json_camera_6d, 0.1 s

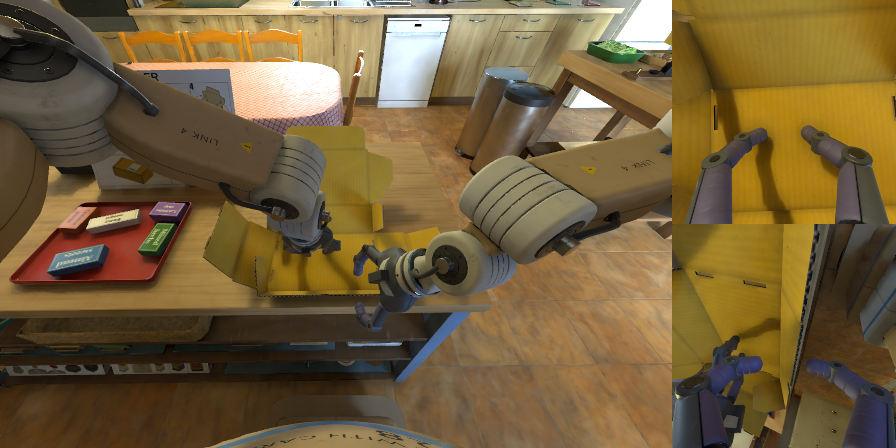R 37 120 461, -44 34 83, 1 93 -38, 44, tips 0 -31 130, 0 31 131. L -52 60 568, 0 33 94, 100 0 0, 39, tips 0 28 146, 0 -27 147. Base. Head 0 48. Camera 482, 0 -67 -74
{"right": {"position": [0.037, 0.120, 0.461], "rotation": [0.896, 0.160, 0.414, 0.010, 0.925, -0.380], "gripper": 0.044, "thumb": [0.000, -0.031, 0.130], "index": [0.000, 0.031, 0.131]}, "left": {"position": [-0.052, 0.060, 0.568], "rotation": [-0.002, -0.943, 0.333, 1.000, -0.003, -0.003], "gripper": 0.039, "thumb": [0.000, 0.028, 0.146], "index": [0.000, -0.027, 0.147]}, "base": [0.000, 0.000, 0.000], "head": [0.000, 0.839]}

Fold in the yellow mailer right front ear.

{"right": {"position": [0.045, 0.119, 0.482], "rotation": [0.895, 0.161, 0.417, 0.009, 0.926, -0.377], "gripper": 0.045, "thumb": [0.000, -0.031, 0.130], "index": [0.000, 0.031, 0.131]}, "left": {"position": [-0.054, 0.068, 0.576], "rotation": [0.004, -0.939, 0.344, 1.000, 0.003, -0.002], "gripper": 0.046, "thumb": [0.000, 0.027, 0.147], "index": [0.000, -0.036, 0.149]}, "base": [0.000, 0.000, 0.000], "head": [0.000, 0.838]}
